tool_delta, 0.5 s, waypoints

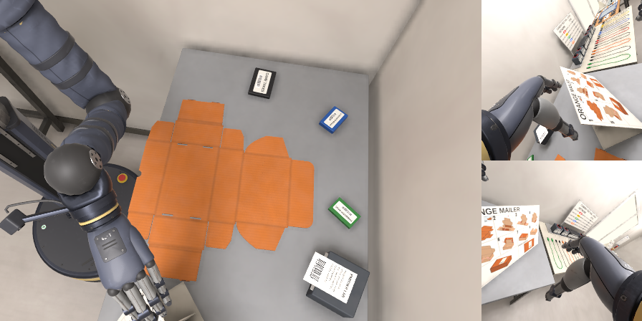R -385 587 -133, 21 95 -22, 68 -30 -67, 96, tips 15 -12 123, 21 106 124, 4 106 125, -13 107 122, -28 104 102. L -161 587 35, 15 95 -27, -46 30 83, 96, tips 15 12 123, 21 -106 124, 4 -106 125, -13 -107 122, -28 -104 102. Base. Camera 1732, 2 91 41, 100 -2 0

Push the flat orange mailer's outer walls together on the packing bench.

R502499498500500500500 L499502498500500500500 B484499585
